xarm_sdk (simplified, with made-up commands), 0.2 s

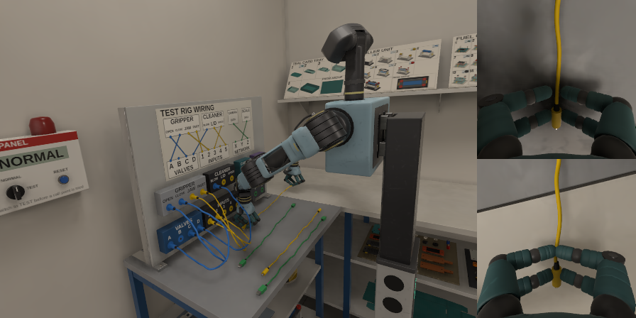R 498 -444 38, 0 0 -100, 98 -21 0, 0, tips 19 -7 108, 19 6 107, -19 11 108, -19 -11 107. L 508 54 -8, 0 0 -100, -99 -11 0, 9, tips 19 12 108, 19 -13 108, -19 -13 108, -19 13 108. Base. Camera -185 959 602, 60 -76 -23, -79 -60 -8
right.set_servo_cartesian([497.8, -443.8, 37.8, 179.8, -0.3, 78.2])
right.set_gripper_position(0)
right.move_thumb(18.6, -6.6, 108.3)
right.move_index(18.6, 5.7, 107.1)
right.move_middle(-18.6, 11.2, 107.5)
right.move_ring(-18.6, -11.2, 107.4)
left.set_servo_cartesian([508.4, 54.0, -8.4, 179.9, -0.2, -83.4])
left.set_gripper_position(70)
left.move_thumb(18.6, 12.3, 108.3)
left.move_index(18.6, -13.1, 108.2)
left.move_middle(-18.6, -13.4, 108.1)
left.move_ring(-18.6, 13.5, 108.1)
base.move(0.0, 0.0, 0.0)

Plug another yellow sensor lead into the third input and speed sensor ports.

right.set_servo_cartesian([498.9, -443.8, 37.3, 179.9, -0.2, 78.2])
right.move_thumb(18.5, 6.5, 96.9)
right.move_index(18.6, -10.5, 90.5)
right.move_middle(-18.6, -6.8, 90.3)
right.move_ring(-18.6, 7.2, 90.0)
left.set_servo_cartesian([508.4, 55.2, -15.0, 179.7, -0.1, -83.4])
left.set_gripper_position(17)
left.move_thumb(18.6, 8.3, 109.3)
left.move_index(18.6, -9.1, 109.1)
left.move_middle(-18.6, -15.4, 109.1)
left.move_ring(-18.6, 15.5, 109.1)
